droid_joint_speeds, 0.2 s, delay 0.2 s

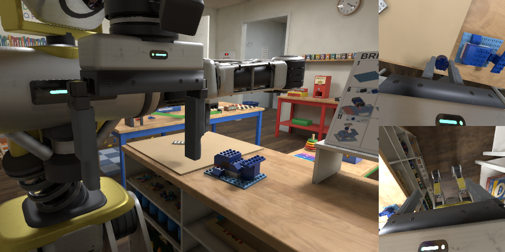R joints 109 11 -77 111 -67 98 -76, 278 20 1049, 0 0 -100, 0 -100 0, 110. L joints 100 67 76 122 -96 -92 82, -141 473 937, 0 0 -100, 100 4 0, 30. Torso joints 357. Base. Camera 497 -103 1144, -75 61 -23, 63 78 1

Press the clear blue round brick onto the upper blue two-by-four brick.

[0.01, -0.01, 0.00, 0.00, 0.00, 0.00, 0.01, 0.00, -0.07, -0.89, 0.31, 0.38, 0.07, 0.17, 0.64, 0.81, 0.000, 0.000, 0.000, 0.00]
